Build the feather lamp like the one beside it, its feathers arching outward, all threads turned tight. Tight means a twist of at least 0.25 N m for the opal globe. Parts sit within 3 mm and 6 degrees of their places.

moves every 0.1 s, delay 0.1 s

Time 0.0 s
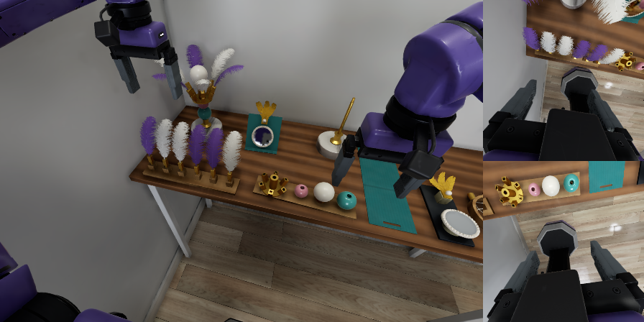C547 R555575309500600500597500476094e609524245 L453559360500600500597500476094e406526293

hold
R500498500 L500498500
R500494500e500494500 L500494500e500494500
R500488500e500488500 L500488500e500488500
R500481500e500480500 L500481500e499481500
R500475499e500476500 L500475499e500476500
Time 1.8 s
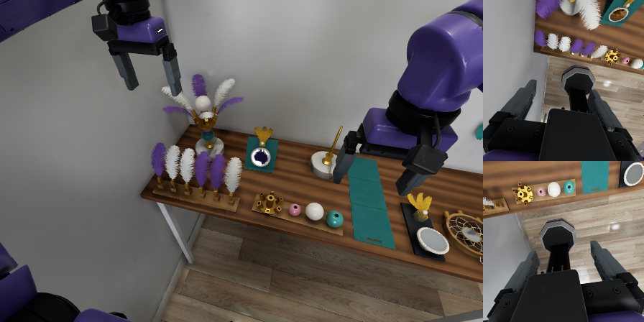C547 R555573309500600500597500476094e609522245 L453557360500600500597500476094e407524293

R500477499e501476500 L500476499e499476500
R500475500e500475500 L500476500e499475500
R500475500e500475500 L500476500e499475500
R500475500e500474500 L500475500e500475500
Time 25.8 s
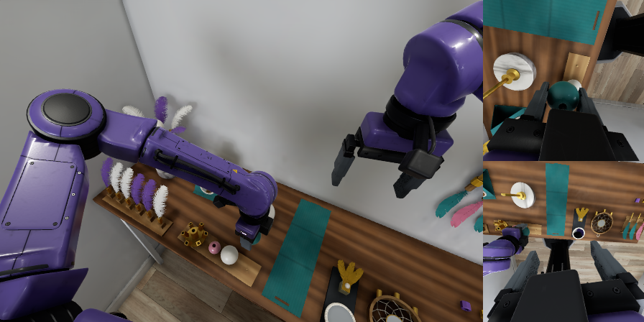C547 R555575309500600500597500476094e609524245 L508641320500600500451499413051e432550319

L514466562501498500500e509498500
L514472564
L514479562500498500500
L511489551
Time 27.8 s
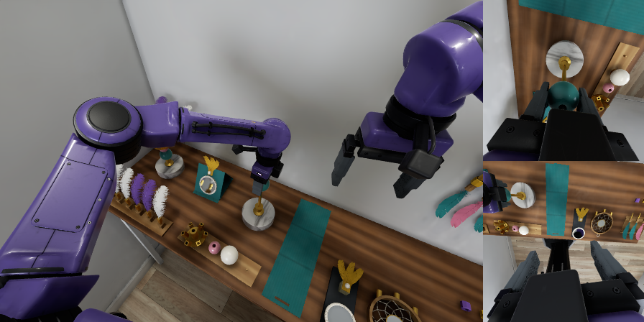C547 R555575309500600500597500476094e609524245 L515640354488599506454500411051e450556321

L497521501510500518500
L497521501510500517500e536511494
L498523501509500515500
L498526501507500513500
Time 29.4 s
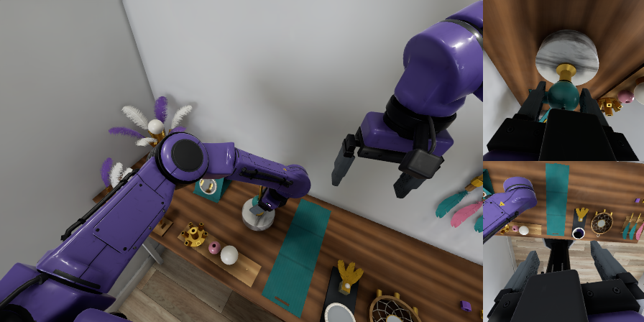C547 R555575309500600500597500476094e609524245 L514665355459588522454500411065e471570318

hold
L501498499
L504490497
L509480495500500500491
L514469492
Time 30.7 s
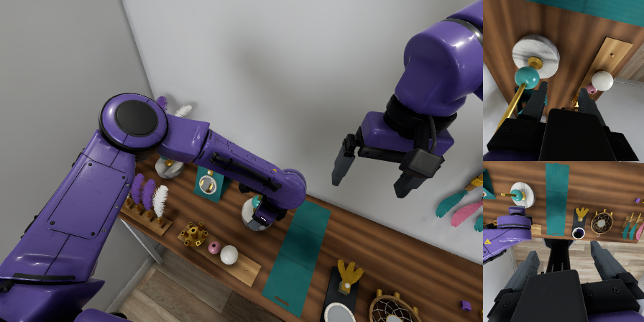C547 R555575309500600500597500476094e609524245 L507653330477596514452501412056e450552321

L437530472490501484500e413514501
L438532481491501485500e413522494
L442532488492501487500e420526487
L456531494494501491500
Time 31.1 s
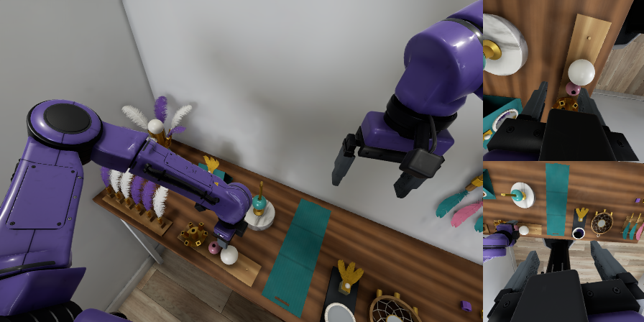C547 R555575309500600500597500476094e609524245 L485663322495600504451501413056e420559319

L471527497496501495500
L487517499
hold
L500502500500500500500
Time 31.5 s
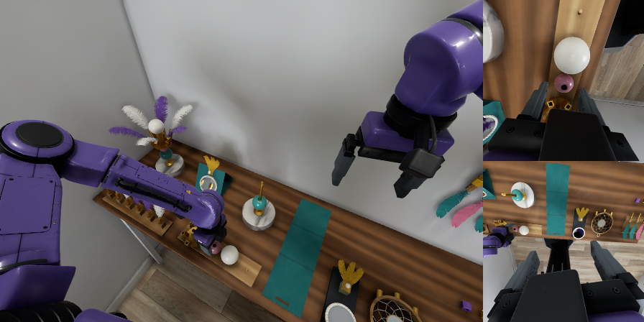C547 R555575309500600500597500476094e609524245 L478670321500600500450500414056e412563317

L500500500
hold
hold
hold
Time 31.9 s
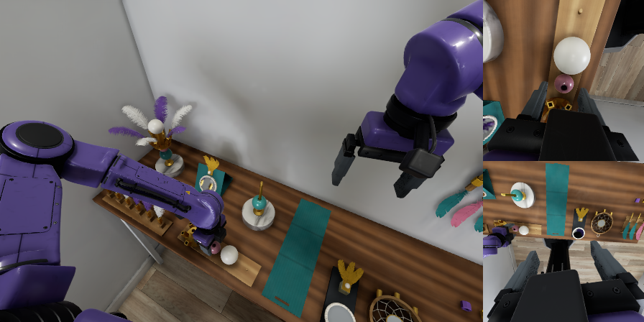C547 R555575309500600500597500476094e609524245 L478670321500600500450500413056e412564317

L501512499
L501523499
L500531498e508521506
L499529499e509521505
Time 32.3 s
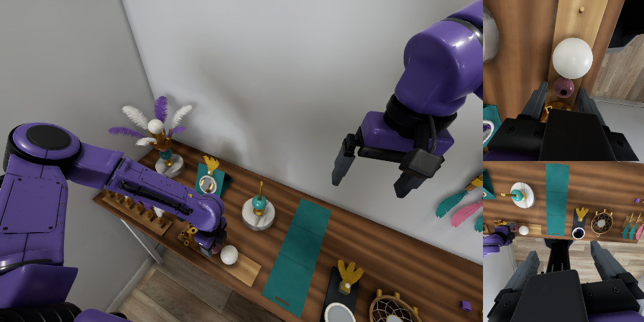C547 R555575309500600500597500476094e609524245 L478677321500600500450500413056e414567318

L500520500
L500509500
hold
hold
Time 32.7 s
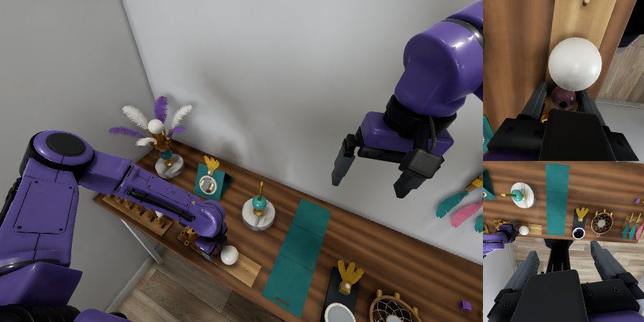C547 R555575309500600500597500476094e609524245 L478682321500600500450500413056e416571319

L500500500
L500500500500500500479
hold
hold
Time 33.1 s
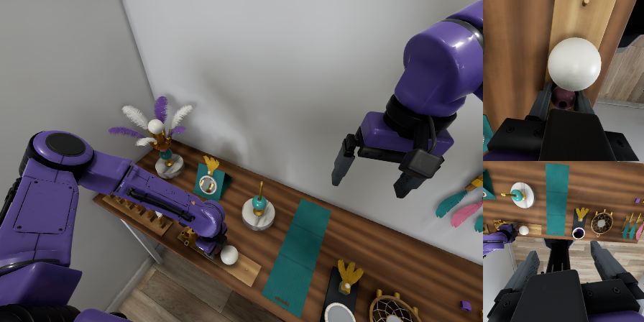C547 R555575309500600500597500476094e609524245 L478682321500600500450500413039e416571319

hold
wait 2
L500496500
L500491500
L500484500
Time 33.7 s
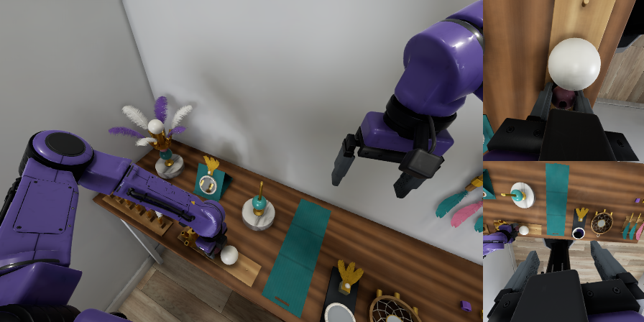C547 R555575309500600500597500476094e609524245 L478681321500600500450500413039e415570319

L500477500
L501462501e487479492
L502446502e483471488
L504433504e483465485
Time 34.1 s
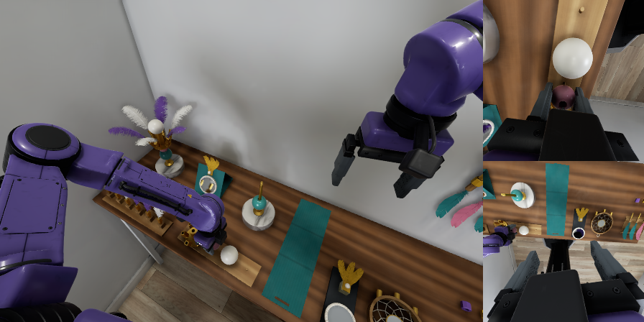C547 R555575309500600500597500476094e609524245 L478669321500600501450501413039e411563316

L507427507e487462484
L513426513e494464486
L519428519499499500500e504468490
L528435528e517471497
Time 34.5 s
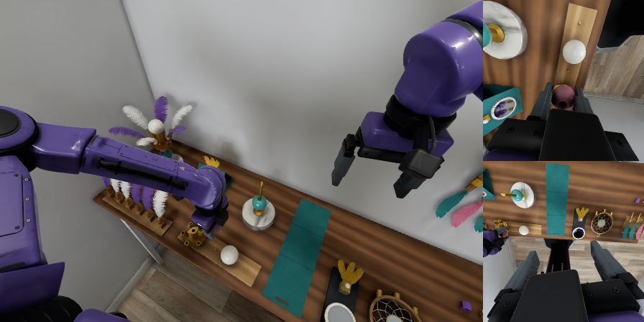C547 R555575309500600500597500476094e609524245 L482643326500600501450501413039e408550311

L537444536e530475504
L546459544500499500500e543485512
L553473548500498500500e554495517
L558488548e561505519
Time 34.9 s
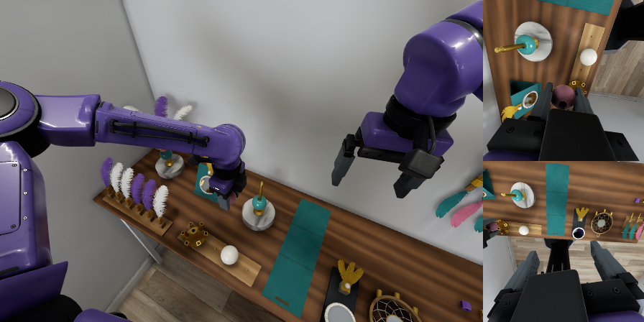C547 R555575309500600500597500476094e609524245 L496627340500600500452499412039e422544315

L559498546e562512517
L549507535501499499500e553516513
L535511524e538516509
L519510512
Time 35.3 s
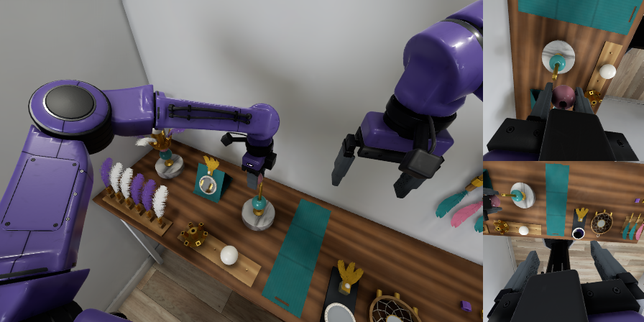C547 R555575309500600500597500476094e609524245 L514628353499600499453499412039e440549319

hold
hold
hold
hold
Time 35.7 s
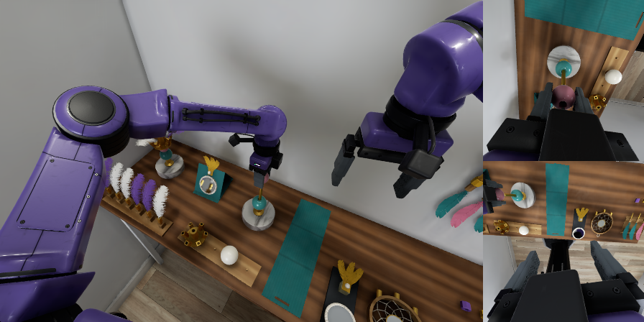C547 R555575309500600500597500476094e609524245 L516629354500600500453500412039e443550320

hold
hold
L499504501
L499508501500499500500
L499512501
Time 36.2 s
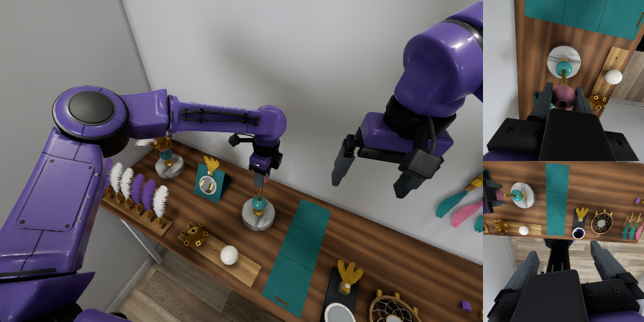C547 R555575309500600500597500476094e609524245 L516630354500600500453500412039e443551320

L500514500500500501500
L499517500502500505500
L499520500505500509500
L498522501508500513500
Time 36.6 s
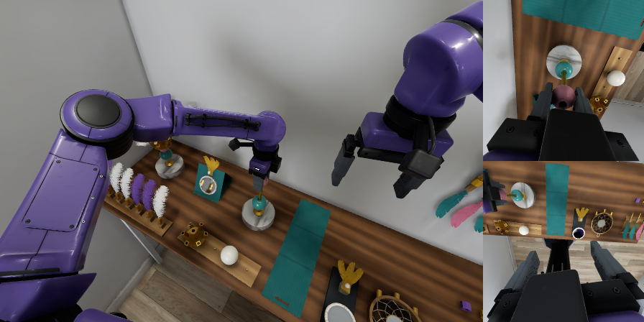C547 R555575309500600500597500476094e609524245 L516635354497600501454499411039e446552321

L498523501509500516500
L497523502509500517500
L497522502510500518500e538509494
L497523502510500517500
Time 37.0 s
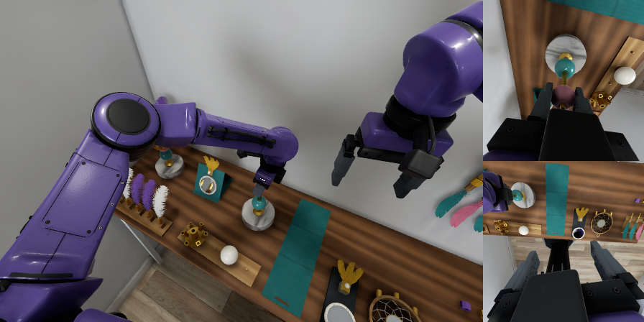C547 R555575309500600500597500476094e609524245 L515643355478597511454500411039e459554319

L497524502509500516500
L498524501506500512500
L498522500504500507500
L499515500502500503500
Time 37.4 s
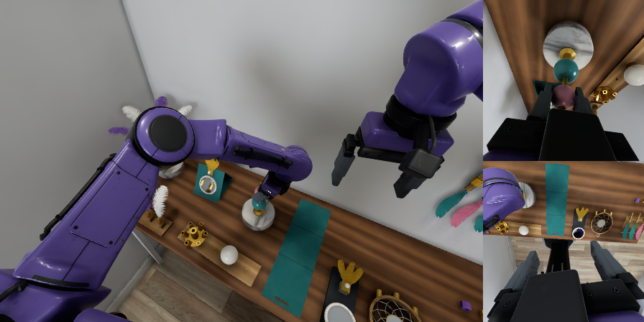C546 R555575309500600500597500476094e609524245 L514652355461590520454500411039e469559317

hold
hold
hold
hold
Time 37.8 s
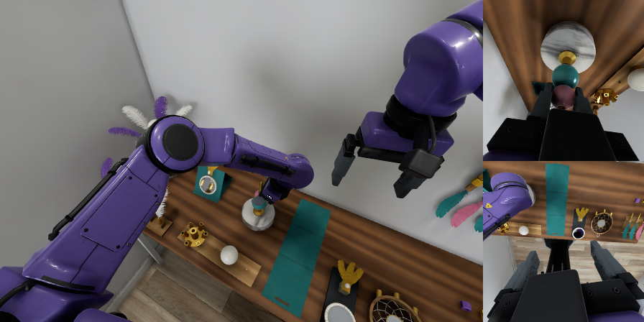C547 R555575309500600500597500476094e609524245 L514654355460589521454500411039e470560317

L499500500500500500514
hold
hold
hold
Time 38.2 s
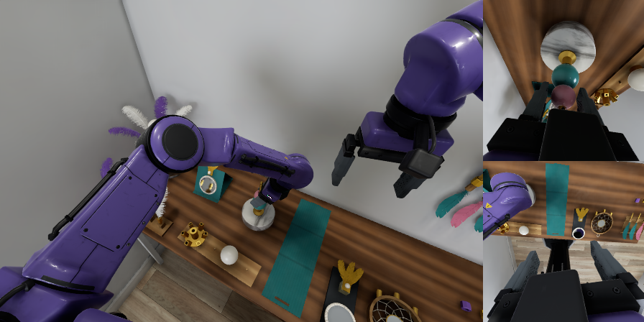C547 R555575309500600500597500476094e609524245 L514655355460589521454500411053e470560317

L503495499
L507486497
L512473494500500500485
L516462490e504482494
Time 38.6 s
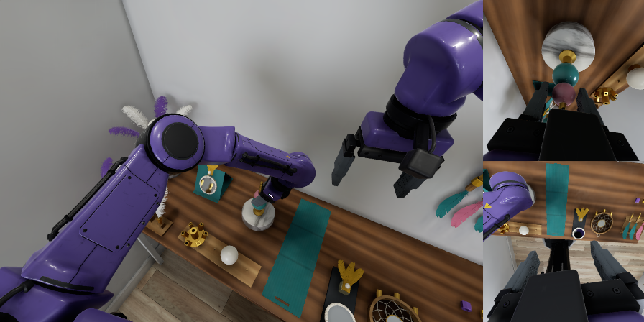C547 R555575309500600500597500476094e609524245 L516650354460589521454500411045e471558316

L516454486500498500500e502477492
L512449481499494499500
L498453475498486496500
L479463470497476493500
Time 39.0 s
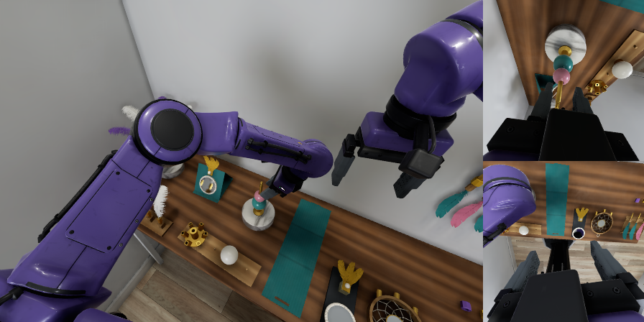C547 R555575309500600500597500476094e609524245 L520634348460590518460500409038e470548313

L458480468497465491500
L443498469498457488500e440470502
L435513472499453487500e431479503
L433525476500452486500
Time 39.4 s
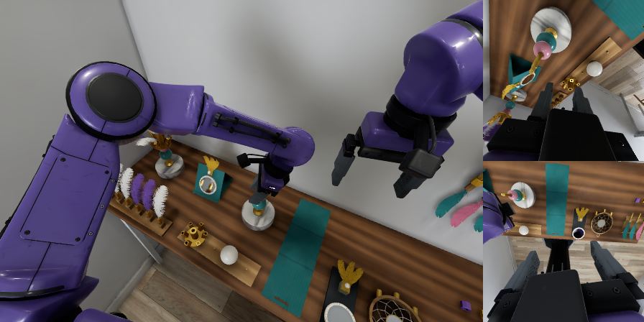C547 R555575309500600500597500476094e609524245 L503630338469595500505502400038e452536313

L434532480502452487500
L436538485504452487500
L439542489506453489500e442500491
L441546493507454490500e451505492
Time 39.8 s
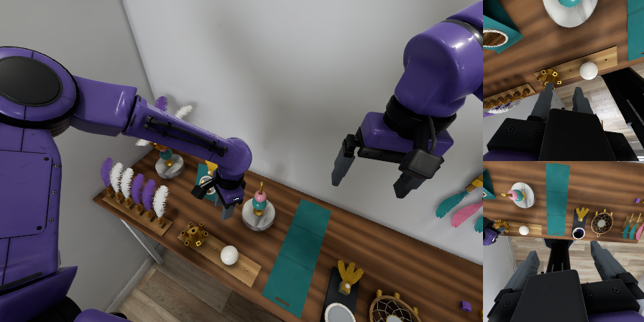C547 R555575309500600500597500476094e609524245 L481643332488599492559501419038e429534311

L445548497508458492500e464507494
L451549501508463493500
L462545503507473496500
L475538503504484498500
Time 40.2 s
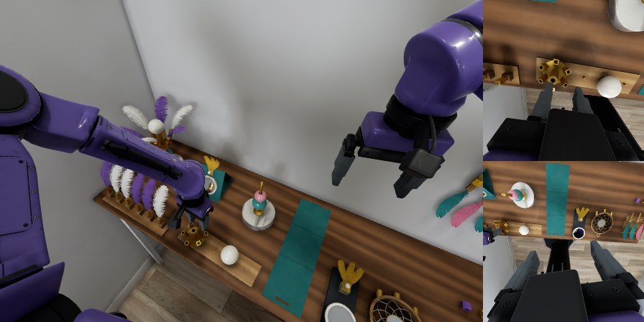C547 R555575309500600500597500476094e610524245 L463660332499600498589500455038e420537310

L486526503502493499500
L494514501
hold
hold
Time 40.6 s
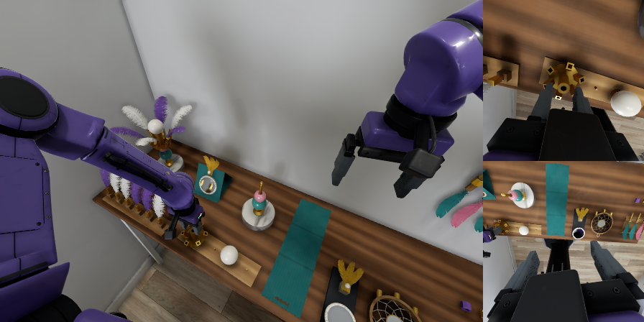C547 R555575309500600500597500476094e609524245 L459667332500600500592500460038e421539312

hold
hold
L501508500e503506505
L501516499e509512509
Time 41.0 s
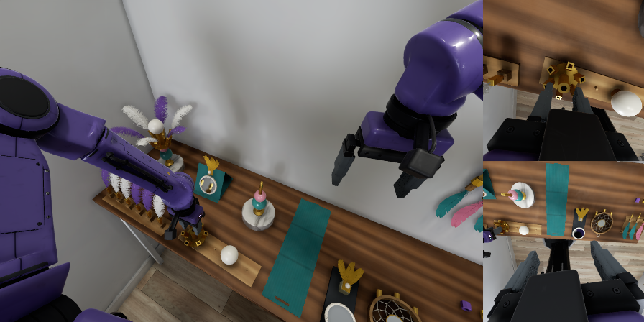C547 R555575309500600500597500476094e609524245 L460667332500600500592500460038e421540312

L500521499e511513510
L500519499e511513509
L500512499e506507505
Le503504503
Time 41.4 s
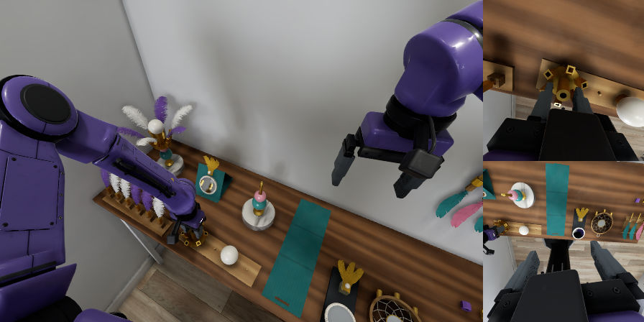C547 R555575309500600500597500476094e609524245 L460674332500600500592500460038e425544315

L500501500
hold
hold
L500500500500500500478
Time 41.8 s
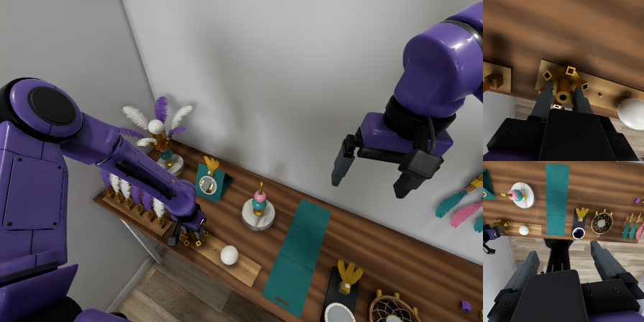C547 R555575309500600500597500476094e609524245 L460674332500600500592500460038e425545316

hold
hold
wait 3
L500496500
L500492500
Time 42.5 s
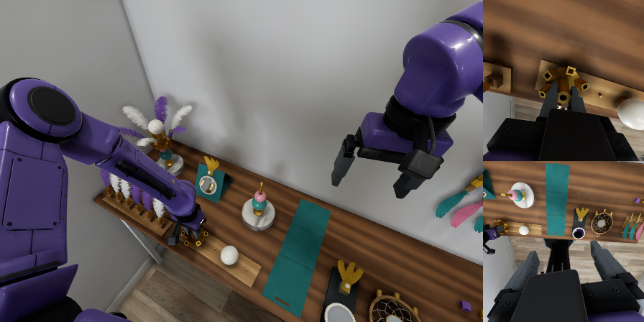C547 R555575309500600500597500476094e609524245 L460674332500600500592500460022e425544316

L500485500
L501478500e490487490
L505463501e485479483
L511449504500502500500e482475478
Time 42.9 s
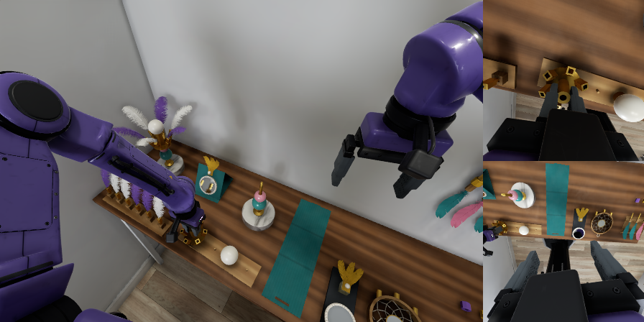C547 R555575309500600500597500476094e609524245 L460667332500600500592500460022e422540312

L522439508500505500500e485474477
L533437512500508500500e494478482
L543440516500511501500e506484490
L550445520500512500500
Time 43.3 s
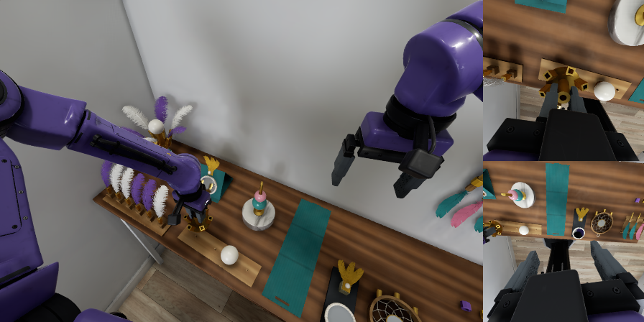C546 R555575309500600500597500476094e610524245 L470646336500600500588500453022e419531306

L555451522500513500500
L558456523500514500500
L561460523500515500500
L563464524500515499500e540506513
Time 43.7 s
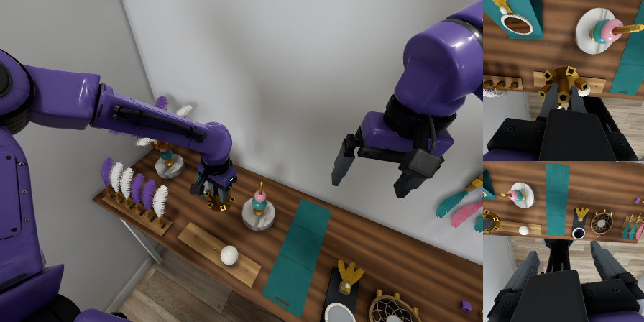C547 R555575309500600500597500476094e609524245 L489629344499600500579501439022e429529307

L565469524500516499500e542511514
L563475524500515499500e545515514
L551488520501513499500e540516511
L537499514501509499500e530515508
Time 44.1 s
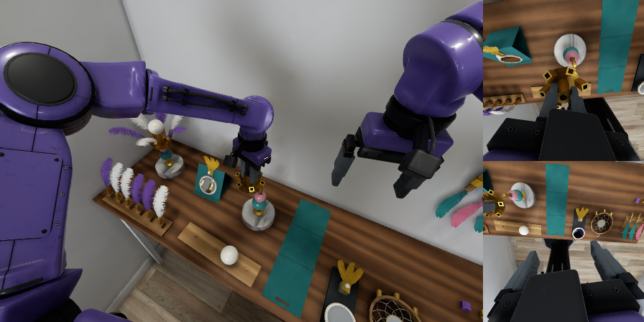C547 R555575309500600500597500476094e609524245 L511621352499600499567500426022e445534312

L519504508
hold
L500501501
L499500500500500500500
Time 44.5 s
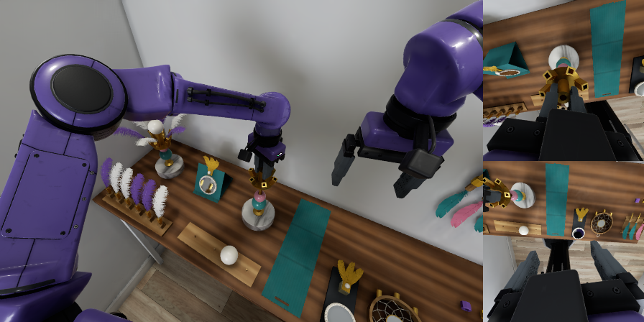C547 R555575309500600500597500476094e609524245 L516621354500600500564500423022e449536313

hold
hold
hold
L499501499
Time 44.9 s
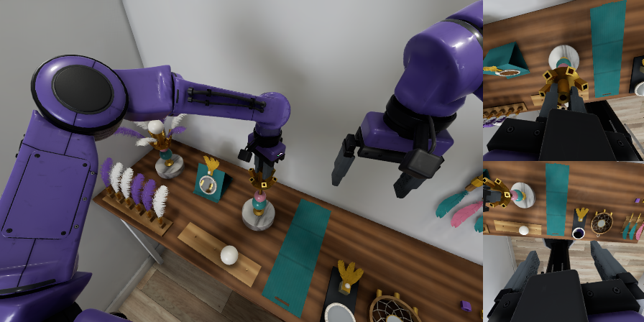C547 R555575309500600500597500476094e609524245 L516622354500600500564500423022e449537313

L499502499
L499504499
L500505499
L500507499
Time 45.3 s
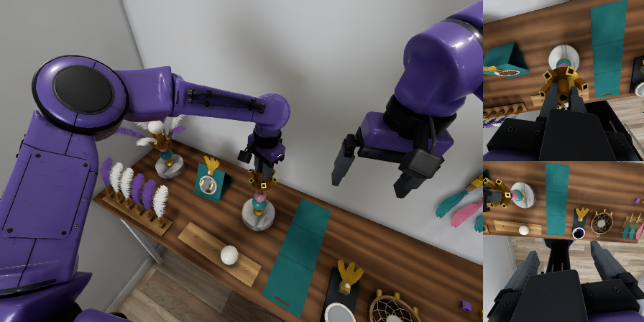C547 R555575309500600500597500476094e609524245 L516623354500600500564500423022e449537314

L500507499
L500507500
L500506500
L500506500
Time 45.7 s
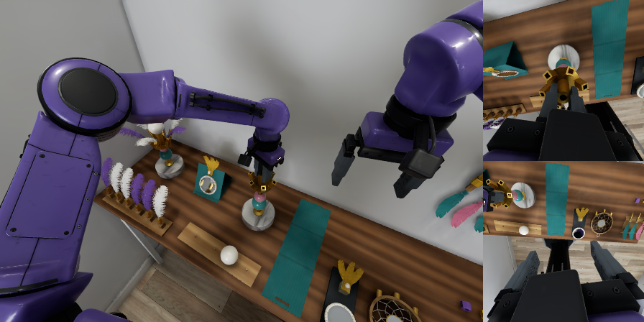C547 R555575309500600500597500476094e609524245 L516626354500600500564500423022e450538314

L500506500
L500506500
L500506500
L499506500
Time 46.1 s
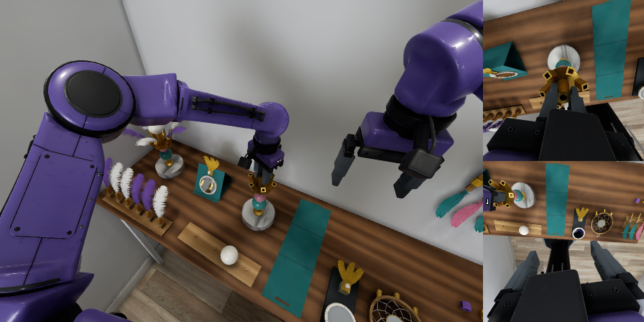C547 R555575309500600500597500476094e609524245 L516628354500600500564500423022e450539315

L499506499
L499506499
L500506499
L500507500
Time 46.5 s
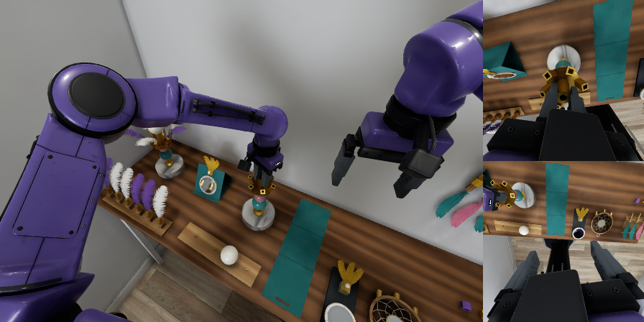C547 R555575309500600500597500476094e609524245 L516630354500600500564500423022e450540315

L500507500
L500506500
L500506500
L500506500
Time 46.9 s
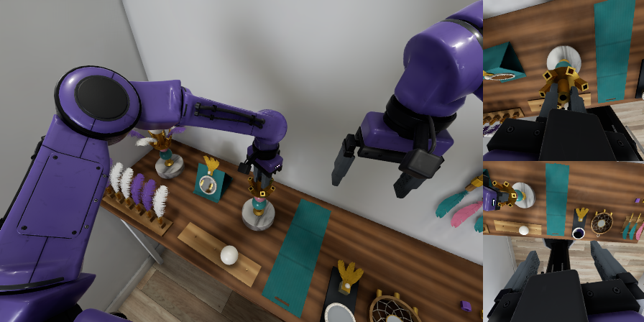C547 R555575309500600500597500476094e609524245 L516633354500600500564500423022e451541315

L500506499
L500506499
L500506499
L500507500
